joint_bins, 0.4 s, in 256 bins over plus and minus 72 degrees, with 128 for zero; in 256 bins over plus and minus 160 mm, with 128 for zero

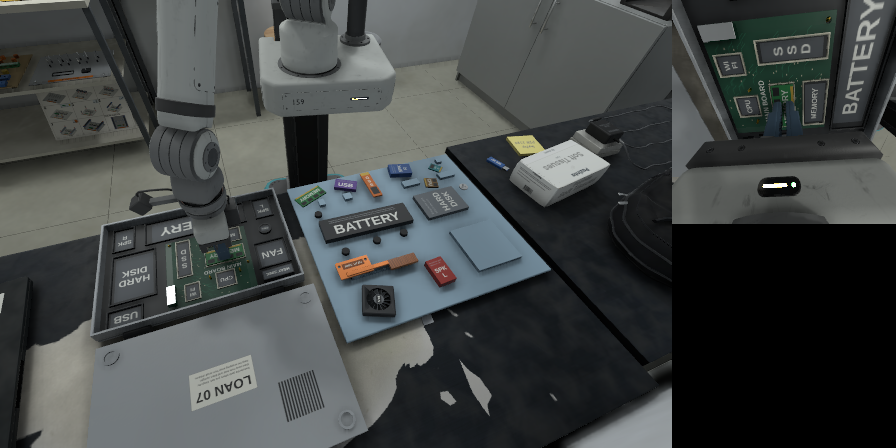R joints 24 47 102 0 31 56, 553 -221 30, 0 0 -100, -98 -18 0, 6. Torso joints 486. Base. Camera 942 -93 536, -64 13 -76, 17 99 3

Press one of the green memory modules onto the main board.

125 116 138 128 130 108 119 129 128 128 128
